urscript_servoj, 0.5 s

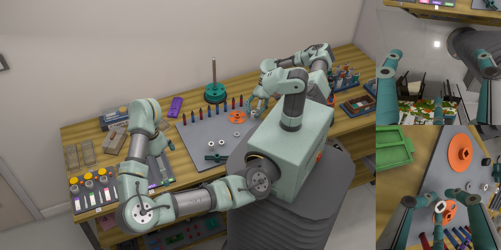R joints 50 78 -83 87 140 -72 -43, 350 -430 55, -5 53 -85, 61 69 39, 34, tips 0 -12 147, 20 11 147, -36 21 147. L joints 129 61 -91 120 -110 139 -79, 337 301 464, 0 0 -100, 0 -100 0, 142, tips 0 82 147, 71 -41 147, -71 -41 147. Torso joints 427. Base. Camera -240 797 1429, 45 -52 -73, -81 -58 -8
servoj([0.8750, 1.3576, -1.4417, 1.5124, 2.4448, -1.2498, -0.7459]) # right
rq_move(193) # right
set_thumb([0.000, -0.012, 0.147]) # right
set_index([0.020, 0.011, 0.147]) # right
set_middle([-0.036, 0.021, 0.147]) # right
servoj([2.2458, 1.0732, -1.5865, 2.0918, -1.9119, 2.4250, -1.3844]) # left
rq_move(0) # left
set_thumb([0.000, 0.082, 0.147]) # left
set_index([0.071, -0.041, 0.147]) # left
set_middle([-0.071, -0.041, 0.147]) # left
set_torso([0.427])
set_base([0.000, 0.000, 0.0000])

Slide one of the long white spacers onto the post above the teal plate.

servoj([0.8696, 1.3506, -1.4424, 1.5137, 2.4366, -1.2377, -0.7456]) # right
rq_move(196) # right
set_index([0.020, 0.012, 0.147]) # right
set_middle([-0.032, 0.018, 0.147]) # right
set_base([0.000, 0.000, 0.0005])
